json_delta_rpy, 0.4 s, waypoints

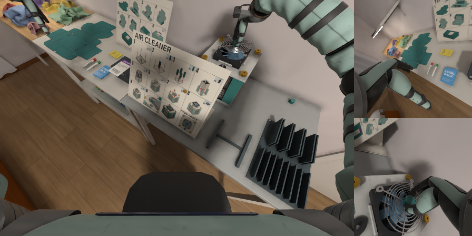R 656 -237 240, -1 -1 -100, 100 -9 -1, 23, tips 12 20 104, 18 54 106, 3 56 105. L 658 476 293, -2 -2 -100, -85 -53 2, 81, tips 13 11 103, 18 -88 105, 3 -90 105. Base. Head 0 52. Camera 150 1 516, 49 0 -87, 0 -100 0

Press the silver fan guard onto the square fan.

{"right": {"position": {"x": -0.5, "y": -0.6, "z": -3.7}, "rotation": {"roll": 0.1, "pitch": -0.2, "yaw": -0.1}, "grip": 0.10, "thumb": {"thumb_x": 2.5, "thumb_y": 17.0, "thumb_z": -4.1}, "index": {"index_x": -0.7, "index_y": -10.8, "index_z": -3.2}, "middle": {"middle_x": -0.3, "middle_y": -5.2, "middle_z": -1.9}}, "left": {"position": {"x": -0.5, "y": -1.1, "z": 0.3}, "thumb": {"thumb_x": 0.1, "thumb_y": 0.0, "thumb_z": 0.1}, "index": {"index_x": 0.7, "index_y": -1.4, "index_z": -0.9}, "middle": {"middle_x": 0.0, "middle_y": -0.4, "middle_z": -0.1}}, "base": {"forward": 0.2, "left": -0.2, "turn_left": 0.1}, "head": {"pan": 0.0, "tilt": -0.1}}
